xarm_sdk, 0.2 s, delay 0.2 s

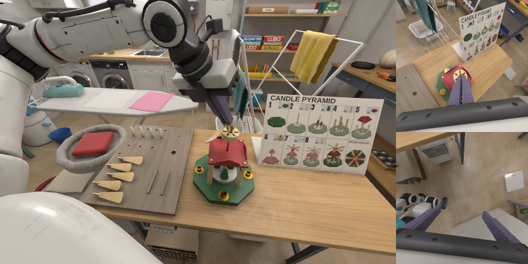R 222 -458 133, 0 0 -100, 1 -100 0, 128. L 467 150 288, 45 -28 -85, -10 -96 27, 3. Base. Head 31 39. Camera 143 45 511, 66 40 -63, 52 -85 0
right.set_servo_cartesian([221.9, -458.2, 132.6, -179.8, -0.1, 0.5])
right.set_gripper_position(850)
left.set_servo_cartesian([467.1, 149.6, 287.7, 162.6, -27.4, 2.1])
left.set_gripper_position(21)
base.move(0.0, 0.0, 0.0)
head.move(31.4, 39.0)

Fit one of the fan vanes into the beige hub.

right.set_servo_cartesian([222.0, -458.3, 132.6, -179.8, -0.1, 0.5])
left.set_servo_cartesian([467.4, 151.0, 280.5, 162.1, -26.6, 2.3])
left.set_gripper_position(0)
head.move(31.2, 38.9)
